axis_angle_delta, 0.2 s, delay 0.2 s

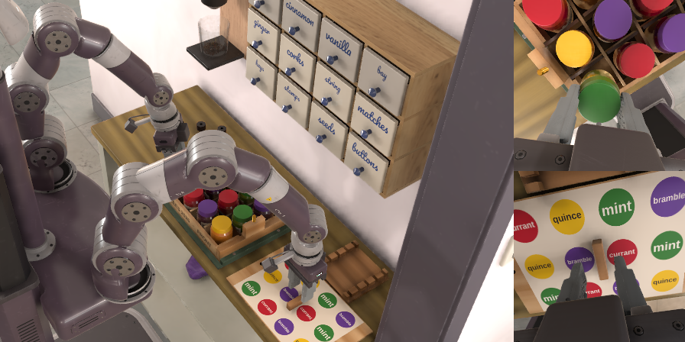R 392 -388 58, 1 1 -100, 0 -100 -1, 36. L 347 61 124, 13 -13 -98, -71 -70 0, 47. Base. Camera -299 -1073 1357, 45 56 -70, 81 -59 4

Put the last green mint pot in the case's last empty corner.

right position: 0.0 0.0 0.0
left position: 0.1 -0.4 0.1; rotation: -0.97 -0.22 -0.12 0.4; gripper: 3.7
base: 0.0 0.0 0.0
